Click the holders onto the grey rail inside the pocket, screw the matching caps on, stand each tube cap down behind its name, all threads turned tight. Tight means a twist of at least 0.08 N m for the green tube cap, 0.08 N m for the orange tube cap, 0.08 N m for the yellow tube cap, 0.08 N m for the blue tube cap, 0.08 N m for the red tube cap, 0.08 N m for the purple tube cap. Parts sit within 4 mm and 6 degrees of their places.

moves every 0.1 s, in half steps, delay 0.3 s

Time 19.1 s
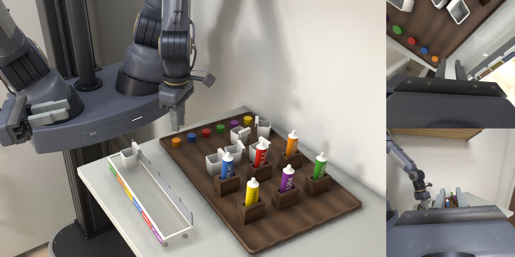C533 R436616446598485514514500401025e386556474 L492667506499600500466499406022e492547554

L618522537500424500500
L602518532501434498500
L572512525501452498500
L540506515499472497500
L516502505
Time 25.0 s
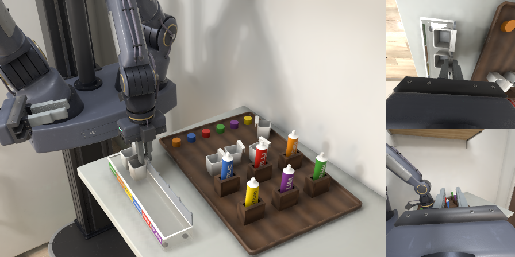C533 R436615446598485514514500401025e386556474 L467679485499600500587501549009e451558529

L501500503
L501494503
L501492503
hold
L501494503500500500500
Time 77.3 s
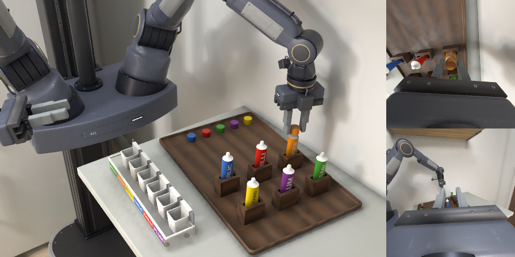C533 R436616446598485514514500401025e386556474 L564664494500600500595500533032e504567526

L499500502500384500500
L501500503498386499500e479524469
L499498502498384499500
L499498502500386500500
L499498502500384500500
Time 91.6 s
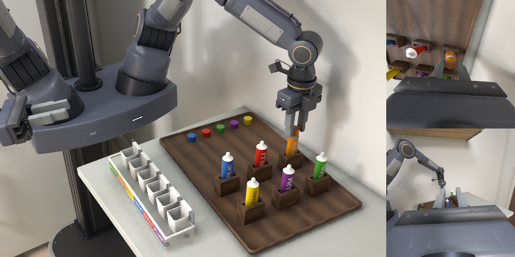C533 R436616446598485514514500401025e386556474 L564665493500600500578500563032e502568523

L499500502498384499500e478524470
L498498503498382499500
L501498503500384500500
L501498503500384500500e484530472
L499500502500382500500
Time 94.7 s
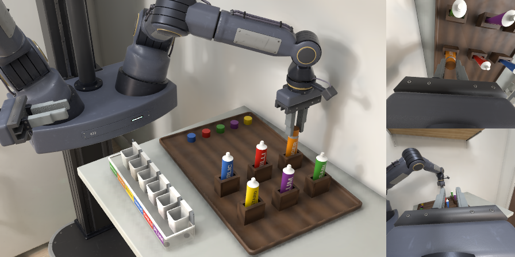C533 R436616446598485514514500401025e386556474 L564665493500600500405500468024e489586505

L499500502499618502500
L501500503499618502500
L501500503500618500500e517476522
L500500504500616500500
L499500502500616500500
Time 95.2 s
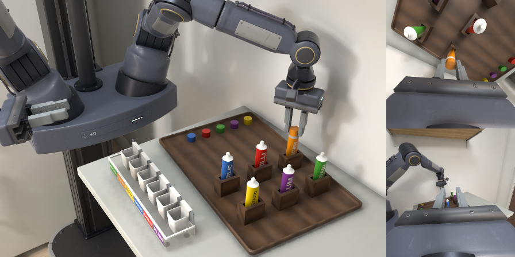C533 R436616446598485514514500401025e386556474 L564665493500600500420500561024e492580509

L501500503500618500500e519478526
L501500503500618500500
L501500503499618502500
L501500503499618502500e523484528
L499500502500616500500
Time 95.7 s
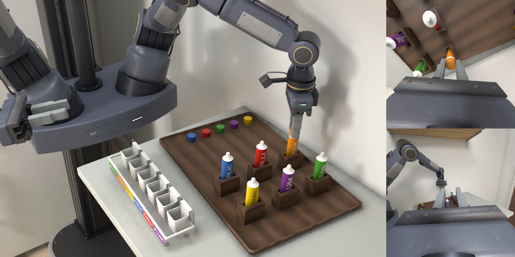C533 R436616446598485514514500401025e386556474 L564665494500600500526499597024e498572518

L499500502500618500500
L499500502500616500500
L500500500500618500500e526490527
L500500500500610500500
L499498502499600502506
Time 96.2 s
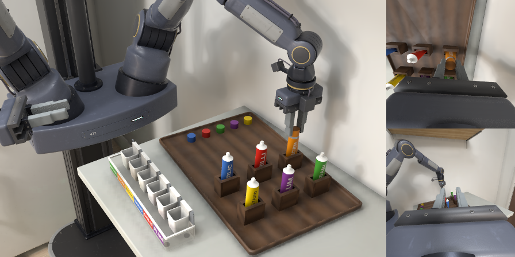C533 R436616446598485514514500401025e386556474 L564665494500600500597500523025e504567526

L501498503500572500500e514498516
L501498503498534499500
L499498502500510500500
L499498502500502500500
hold
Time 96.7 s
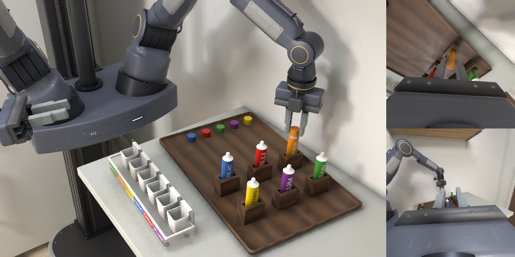C533 R436616446598485514514500401025e386556474 L564665494500600500588500453025e509566531

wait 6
L496498502500500500510
hold
L499498502
L499498502
hold
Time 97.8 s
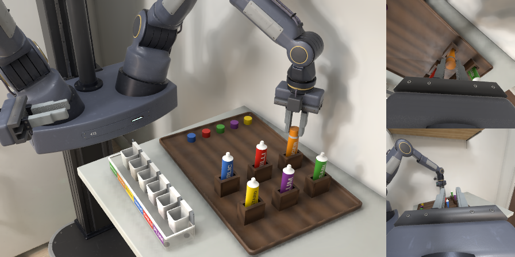C533 R436616446598485514514500401025e386556474 L564665494500600500588500453024e509565531

hold
L499488502
L499468502
L490448508500490500500
L474438519500472500500
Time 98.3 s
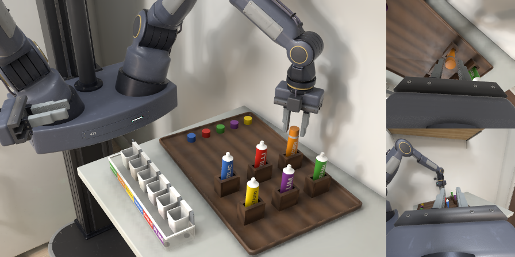C533 R436616446598485514514500401025e386556474 L564664494500600500588500452034e508565531

L452458536500444500500e450458524
L428496552500416500500e437460518
L412530564500398500500e434468509
L410550567500392500500e436478501
L409558569500388500500e438488490
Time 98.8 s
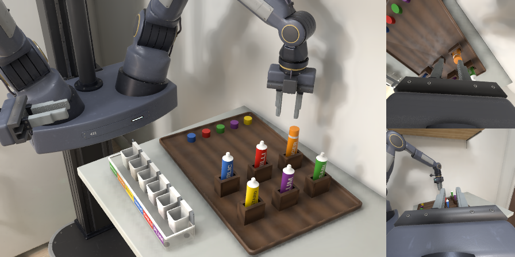C533 R436615446598485514514500401025e386556474 L557654499500600500598500480034e502558537

L410560567500390500500
L407562568502388501500
L407560568502390501500
L407560568500390500500e457510474
L410560567500392500500e471512475
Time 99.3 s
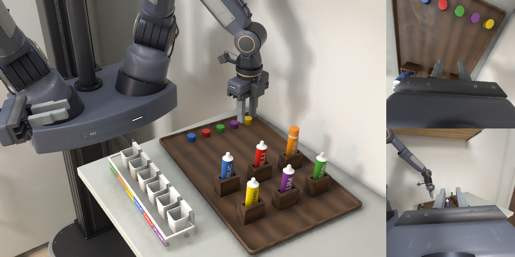C533 R436616446598485514514500401025e386556474 L530670518500600500562500579034e482552536

L421550560500406500500e489512479
L444534541499434502500e503508488
L468520525499462502500e508504495
L487510513500484500500e505504499
Le503500499
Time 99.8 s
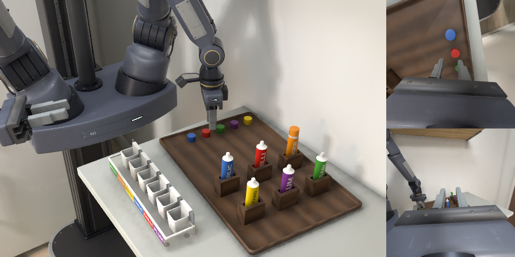C533 R436616446598485514514500401025e386556474 L510683532501600500484500599034e476554531

L500498500
hold
hold
hold
hold
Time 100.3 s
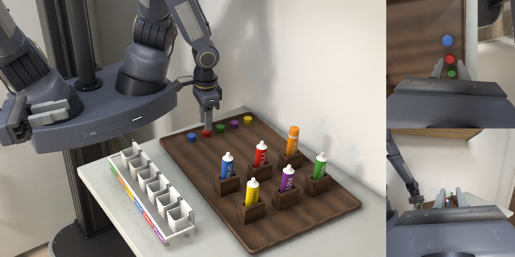C533 R436616446598485514514500401025e386556474 L508685534500600500472500596034e477555531

hold
L502502501
hold
L499500502
hold
L499502502
L499516502
L500530500499500502500
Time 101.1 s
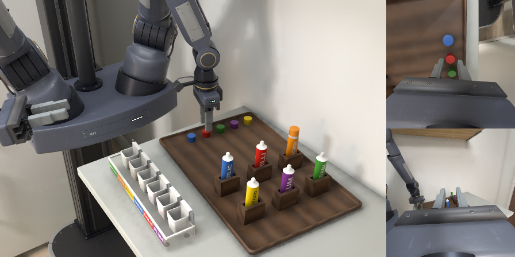C533 R436616446598485514514500401025e386556474 L508686534500600500473500596034e477555530

L500534500
L502526501
L499514502
hold
hold
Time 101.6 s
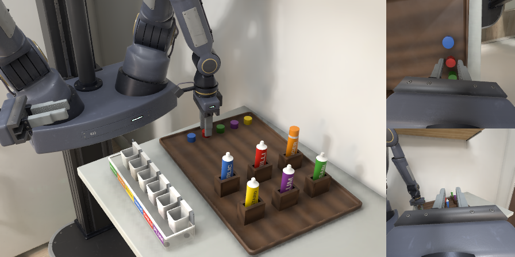C533 R436616446598485514514500401025e386556474 L508691534500600500473500596034e485557529

hold
L501500503500500500487
hold
hold
L499498502
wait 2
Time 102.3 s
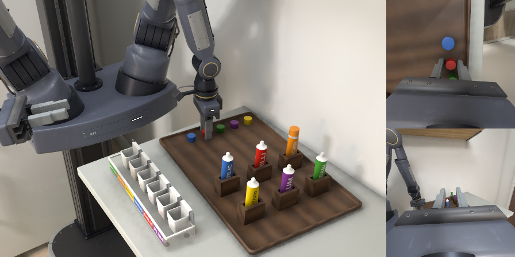C533 R436616446598485514514500401025e386556474 L508693534500600500473500596034e489558529

L502488501500498500500
L504466498500494500500
L512444480500472500500
L531428453500438500500
L548428429501410498500
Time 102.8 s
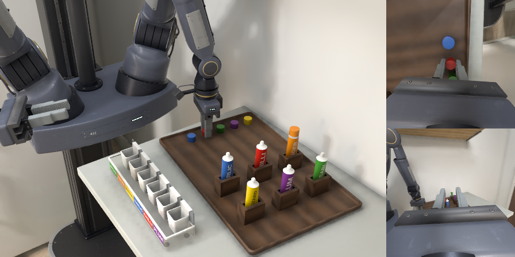C533 R436616446598485514514500401025e386556474 L508689533499600500471500596025e483557529

L557438418501394498500
L561446411500384500500e450566437
L561450411498384499500e475568438
L562450409498384499500e493566442
L560452410498384499500e512562449
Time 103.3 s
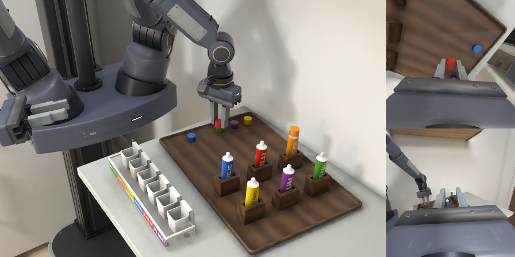C533 R436616446598485514514500401025e386556474 L518674517500600501416500555025e460562521

L559454412498386499500e524558456
L560452413498384499500e536554461
L551458428498402499500e539542470
L537468447498428499500e534530479
L521482469498456499500
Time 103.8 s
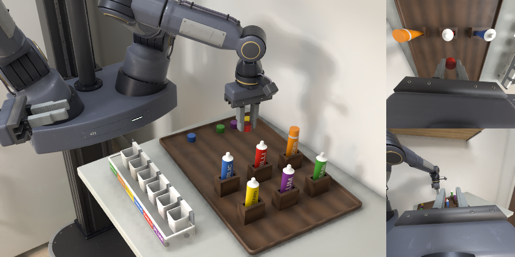C533 R436616446598485514514500401025e386556474 L534660493500600501412500453025e459580507

L509494489
L502498501497496501500
hold
hold
hold
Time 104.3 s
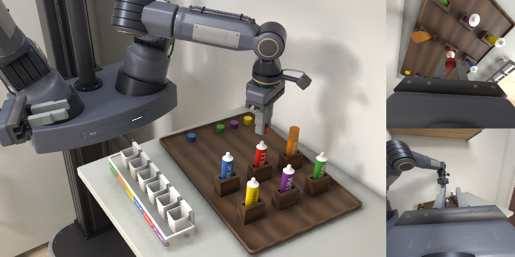C533 R436616446598485514514500401025e386555474 L541655482500600501442501418025e466587502

L502516501
L502532501
L502534501
L501526503
L501518503
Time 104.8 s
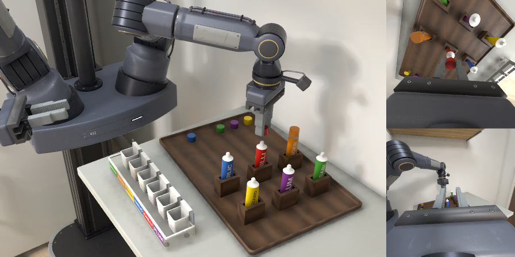C533 R436616446598485514514500401025e386555474 L541658482500600500442500418025e466587502

L501514503
L501508503
L501504503500504500500
L499502502500534500500e502500501
L499502502500568500500
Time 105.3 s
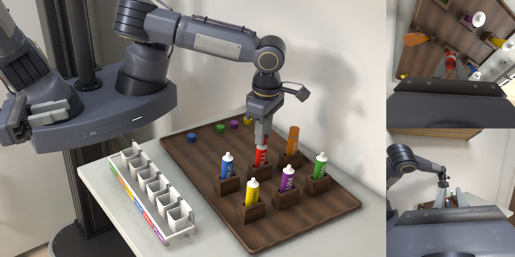C533 R436616446598485514514500401025e386555474 L542663482500600500442500418025e467589501

L499502502500594500500
L501504503500608500500e512476512
L500504504500618500500
L498504503500618500500
L499502502500616500500e516472517
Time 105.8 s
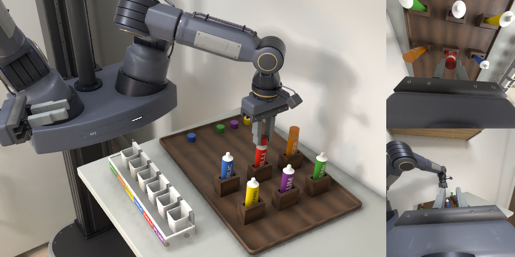C533 R436616446598485514514500401025e386556474 L541663482500600500405500467025e468585503

L501502503500618500500
L500502504500616500500
L500502504500618500500e522472521
L500502504502618501500
L500504504502616501500
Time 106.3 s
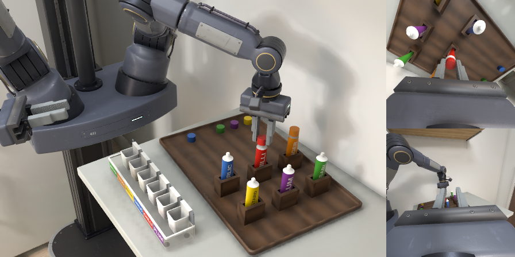C533 R436616446598485514514500401025e386556474 L541663482500600500419500558025e472578507

L500504504500616500500e529474525
L500502504500618500500
L501502503502618501500
L501502503502616501500e532482524
L501502503500616500500
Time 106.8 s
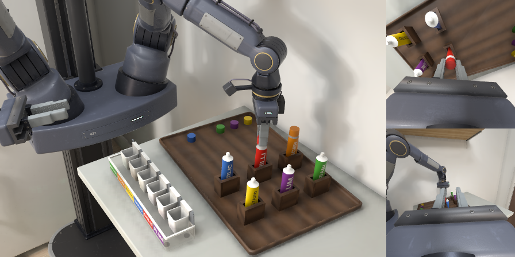C533 R436616446598485514514500401025e386556474 L541663482500600500513500599025e478570513

L500502504500616500500
L500504504500614500500e535486524
L501504503500616500500
L501502503502618501500
L501502503502618501500e535492524
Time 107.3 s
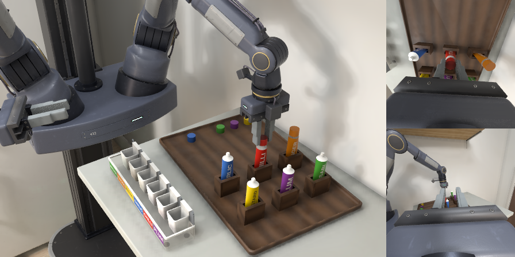C533 R436616446598485514514500401025e386556474 L541664482500600500596500527025e488563522

L501502503499618502500
L499504502499618502500
L498504503500616500500e533498523
L498502503500616500500
L499502502500616500500
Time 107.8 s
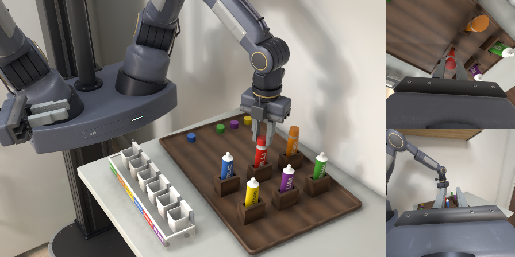C533 R436616446598485514514500401025e386555474 L542664482500600500577500436025e496561528

L501504503500616500500e531504519
L501504503500614500500
L499502502500616500500
L499504502500602500500
L498504503499584502500e539510524
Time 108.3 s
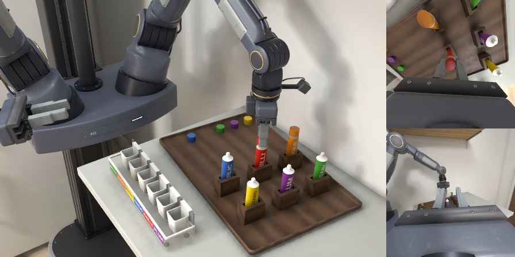C533 R436616446598485514514500401025e386556474 L542664482500600500481500402025e504560535

L498502503499552502500
hold
hold
hold
L499502502500500500510
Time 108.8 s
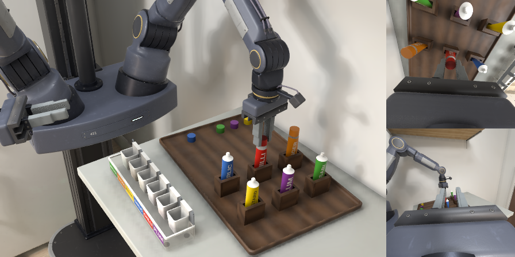C533 R436616446598485514514500401025e386556474 L542664482500600500421500439025e512562541

L501502503500500500508
hold
hold
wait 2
L498498503500480500500
L498498503500448500500
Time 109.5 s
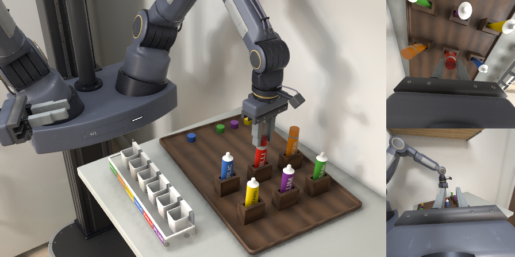C533 R436616446598485514514500401025e386556474 L542664482500600500420500439033e512562540

L499498502500418500500
L499500502500398500500
L499498502500386500500
L499498502500384500500
L499498502500384500500
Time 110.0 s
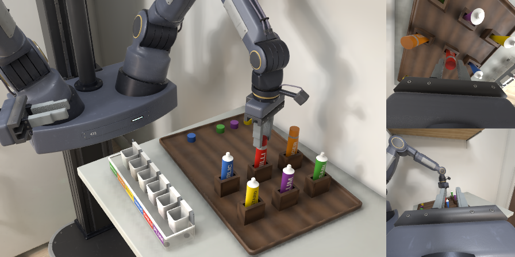C533 R436616446598485514514500401025e386556474 L542664482500600500445500416033e510561539

L501500503500386500500e468500471
L501500503500382500500
L499498502500386500500
L499498502500382500500
L501498503500382500500e465510469
